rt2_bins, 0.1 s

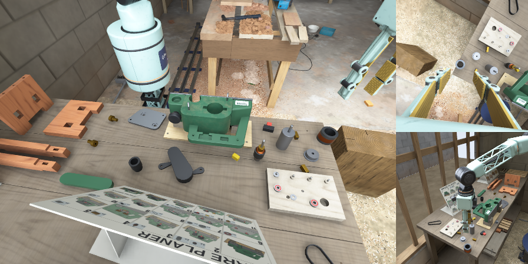R 902 -520 238, 0 0 -100, -94 -34 0, 73. Camera 535 -1018 582, -13 62 -77, 99 16 -4

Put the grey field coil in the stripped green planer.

0 128 128 122 128 128 128 150
